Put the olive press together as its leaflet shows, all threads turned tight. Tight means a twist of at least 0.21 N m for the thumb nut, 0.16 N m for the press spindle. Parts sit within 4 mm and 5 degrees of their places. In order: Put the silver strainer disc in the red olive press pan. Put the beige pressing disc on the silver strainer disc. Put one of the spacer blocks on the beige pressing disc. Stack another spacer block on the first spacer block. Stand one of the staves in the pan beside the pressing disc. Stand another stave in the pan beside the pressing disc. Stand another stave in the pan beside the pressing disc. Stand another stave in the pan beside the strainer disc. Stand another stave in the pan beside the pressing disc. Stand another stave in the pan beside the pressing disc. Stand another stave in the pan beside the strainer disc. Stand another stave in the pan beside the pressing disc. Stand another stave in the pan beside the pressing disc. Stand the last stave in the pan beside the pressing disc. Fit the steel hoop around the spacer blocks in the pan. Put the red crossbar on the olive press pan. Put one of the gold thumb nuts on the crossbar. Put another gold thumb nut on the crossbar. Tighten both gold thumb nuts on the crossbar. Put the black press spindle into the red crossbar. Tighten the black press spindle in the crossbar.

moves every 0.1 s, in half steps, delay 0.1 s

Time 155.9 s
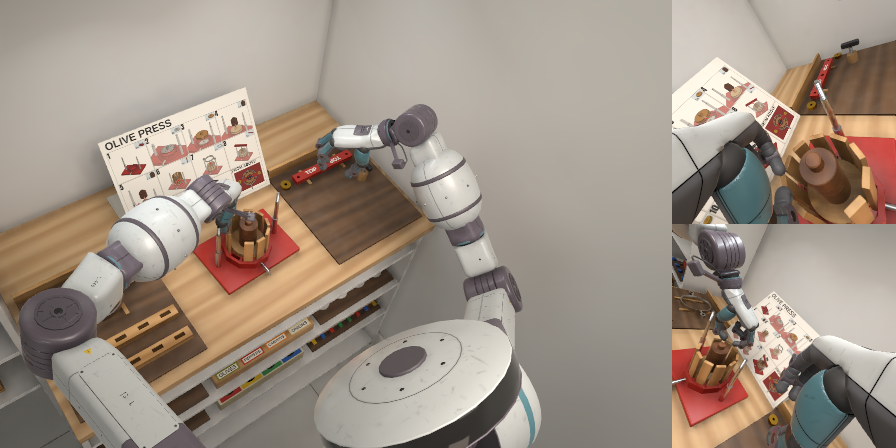C553 R549792503483598505406482529045t522525653i534590655m509591654e646804425 L483827479501600498489499401009t524464633i527424636m509445579e427744356

Lt500504500i499493500m500500507
L501498498t500503500m500499509
L501490498t500500501m500500508
L498466499t500499500m500500507e496474498
L495436496e492456494
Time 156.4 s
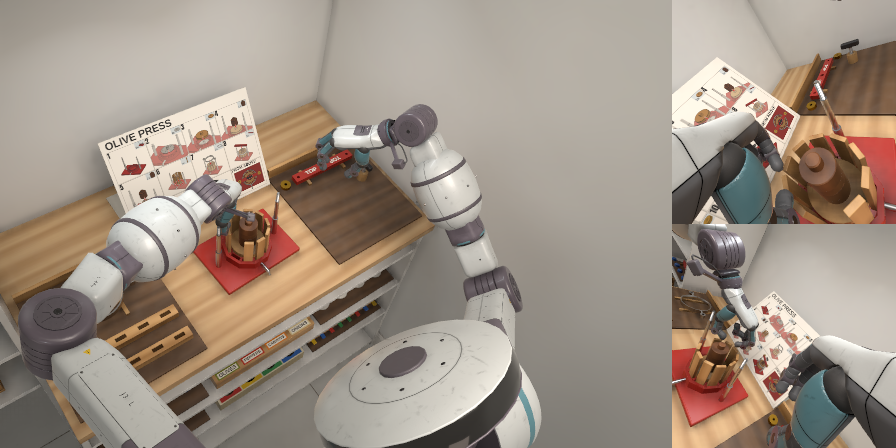C553 R549792503483598505406483529045t522525653i534590655m509591654e646804425 L483825479501600498489499401015t524467633i526417636m509445589e427742356

L492408489e485444486
L487398481m500500501e478444476
L474408466e469450463
L460428450e461458446
L446464432498504499500e451478430
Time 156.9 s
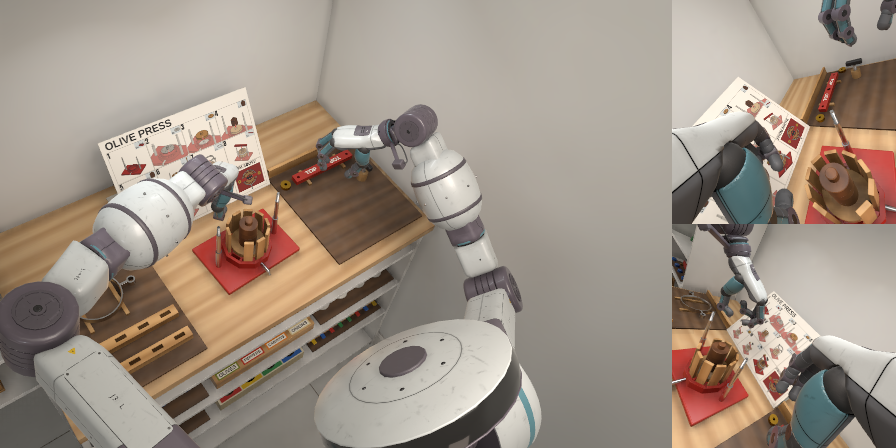C553 R550792503483598505406482529045t522525653i534590655m509591654e646804425 L479803474501600499489499401015t524466633i526417636m509446593e420729348

L437492419498508499500e445496416
L433516408498516499500e443512406
L434520407500522500500e445516401
L435520405500526500500e451516399
L438522402498526499500e458520398
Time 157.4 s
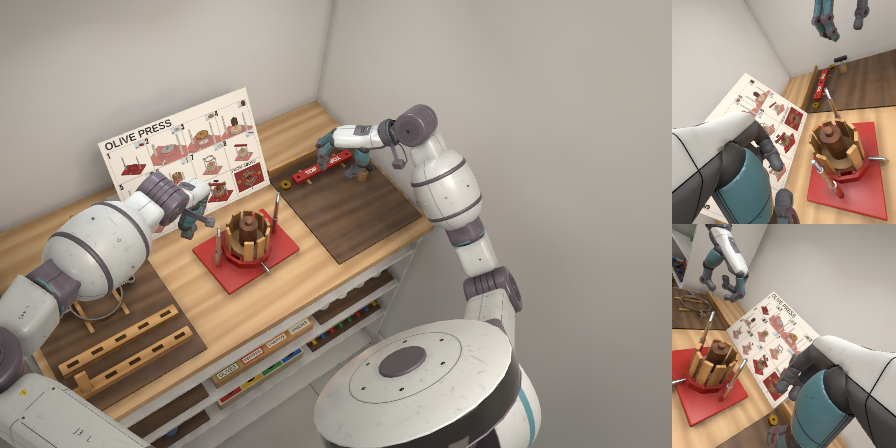C553 R549792503483598505406482529045t522525653i534590655m509591654e646804425 L463802452500600500476500403015t524466633i526417636m509446593e406730324

L441518401498526499500e463520396
L443514400498526499500e467518396
L445518396498526499500e472520396
L444516398498526499500e476520396
L442512397499526497500e484520397
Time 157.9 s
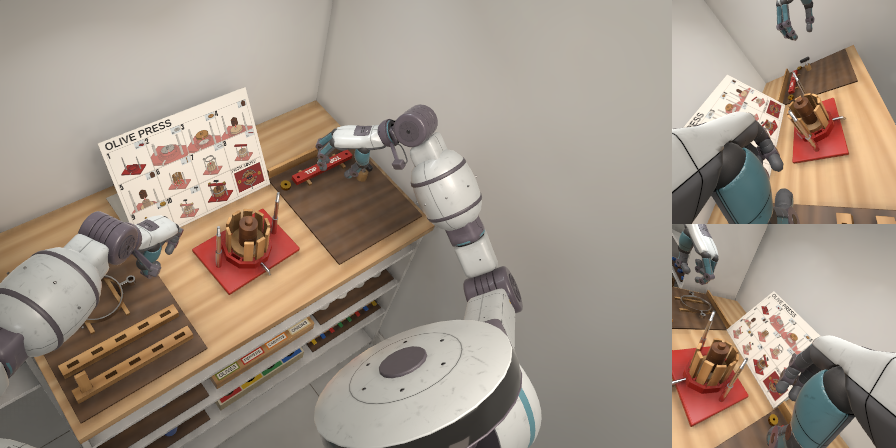C553 R549792503483598505406482529045t522525653i534590655m509591654e646804425 L448806426500600500455500411015t524466633i526417636m509446593e397735297

L442514397499526497500e490520400
L442514397498526499500e493520404
L443516400498526499500e497518408
L443520400498526499500e502518412
L441516401500524500500e505512414
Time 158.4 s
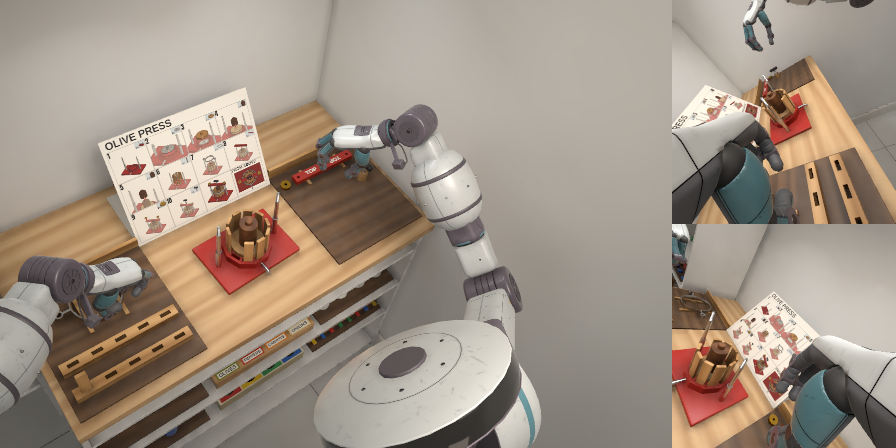C553 R549793503483598505406482529045t522525653i534590655m509591654e646804425 L433810401501600501436501423015t524466633i526417636m509446593e395740271

L442524399498520499500e508510418
L444532403498514499500e509510420
L448538413498508499500e512508428
L456552426
L470556451
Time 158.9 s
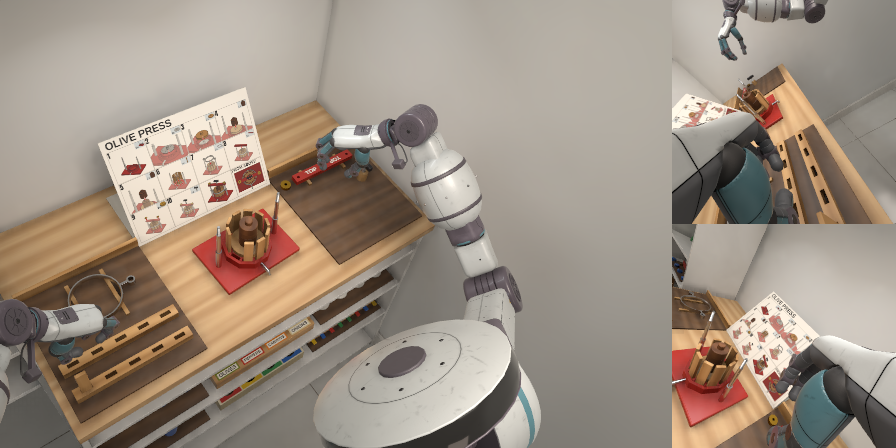C553 R549792503483598505406482529045t522525653i534590655m509591654e646804425 L419817377501600501426502433015t524466633i526417636m509446593e398742251

L483556474
L495536491
L498514499
hold
L500500500
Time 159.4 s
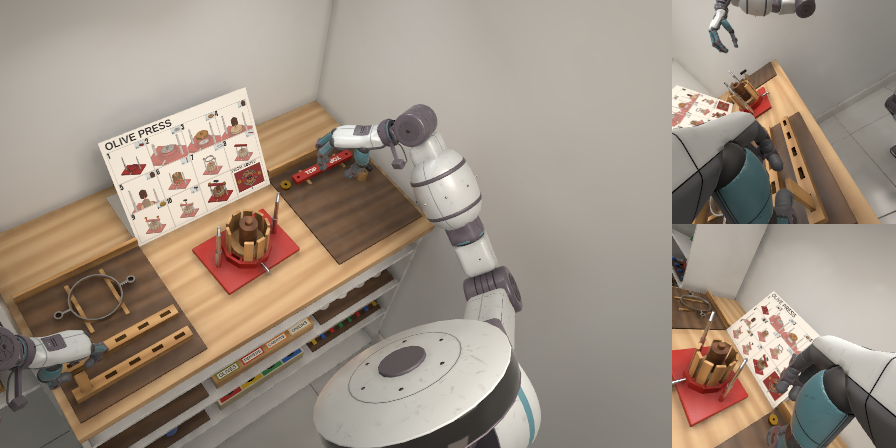C553 R549792503483598505406482529045t522525653i534590655m509591654e646804425 L416826372501600501426501433015t524466633i526417636m509446593e398745249

L500500500
L500508500
L502516501t500499500i500502499
L502522501t500495500i501506499
L502518501
